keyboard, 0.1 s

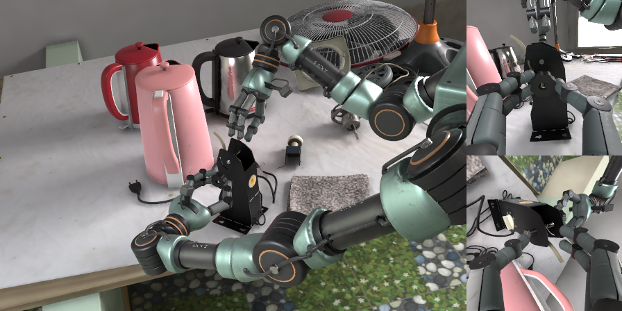R -47 777 1161, -38 76 -52, -40 -65 -65, 42, tips 0 -30 145, 12 29 147, -12 29 147. L -107 842 1071, 54 -3 84, 83 19 -52, 24, tips 0 21 145, 12 -21 146, -12 -20 146. Camera 1004, -5 58 81, 100 9 0

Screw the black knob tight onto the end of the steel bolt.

L> x15
